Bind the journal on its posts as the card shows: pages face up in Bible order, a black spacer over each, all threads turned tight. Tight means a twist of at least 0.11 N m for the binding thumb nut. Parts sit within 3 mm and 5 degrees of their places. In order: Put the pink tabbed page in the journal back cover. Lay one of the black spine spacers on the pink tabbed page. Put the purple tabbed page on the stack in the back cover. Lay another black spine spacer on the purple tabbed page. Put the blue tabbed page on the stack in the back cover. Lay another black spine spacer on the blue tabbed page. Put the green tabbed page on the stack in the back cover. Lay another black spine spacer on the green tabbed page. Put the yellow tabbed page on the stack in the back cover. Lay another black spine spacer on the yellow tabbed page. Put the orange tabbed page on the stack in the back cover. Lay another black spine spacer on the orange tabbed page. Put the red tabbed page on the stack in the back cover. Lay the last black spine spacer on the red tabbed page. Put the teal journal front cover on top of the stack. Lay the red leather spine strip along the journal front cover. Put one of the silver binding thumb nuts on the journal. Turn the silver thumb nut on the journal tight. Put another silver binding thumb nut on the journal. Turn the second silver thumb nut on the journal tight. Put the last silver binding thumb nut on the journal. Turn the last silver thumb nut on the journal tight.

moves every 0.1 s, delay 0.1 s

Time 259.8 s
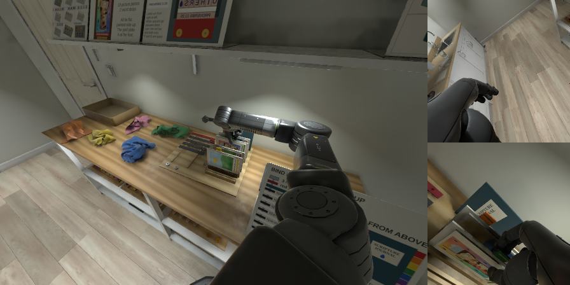C538 R525618402516599495542498591013t515533625i524561625m506561625r490540566l478539559e576569342 L381570216500600500596500471096t515512623i521394624m504394625r487393622l472396602e397554137 E457539

Rt500505500i500495500m500495500
Rt500505500i500499500m500499500
Rt500501500i499498500
Rt501508497i499495498m499497498r500500499l500500499
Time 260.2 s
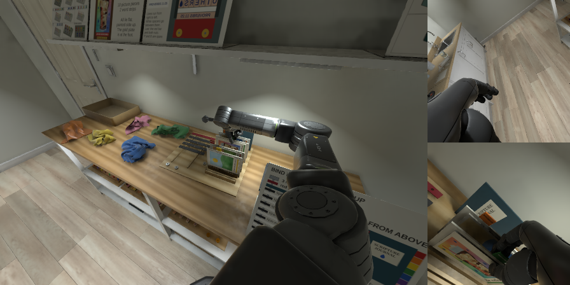C538 R526618402516599495542498591003t515539625i524556626m507557626r490540566l478539559e576569342 L381570216500600500596500471096t515512623i521394624m504394625r487393622l472396602e397554137 E457539

Rt501515494i498491497m499492496r500500497l501500497
Rt502520491i498489495m499490495
Rr500500497
Rt502519492i497489495m500490495r500500497l501501498
Ri497489496l501500498
